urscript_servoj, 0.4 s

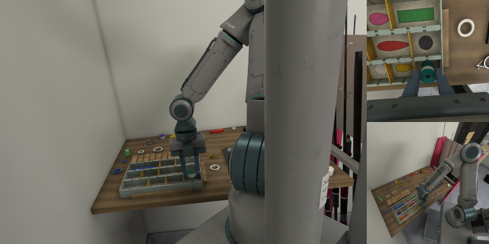R joints -113 -37 -113 139 -58 41 82, 380 -55 55, 0 0 -100, -59 -80 0, 31. Torso joints 436. Base. Camera -170 331 485, 77 -53 -35, -60 -79 -12
servoj([-1.9724, -0.6506, -1.9659, 2.4272, -1.0164, 0.7181, 1.4390])
rq_move(183)
set_torso([0.436])
set_base([0.000, 0.000, 0.0000])

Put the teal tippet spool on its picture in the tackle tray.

servoj([-2.0387, -0.6841, -2.0556, 2.4368, -1.1079, 0.6756, 1.5095])
rq_move(189)
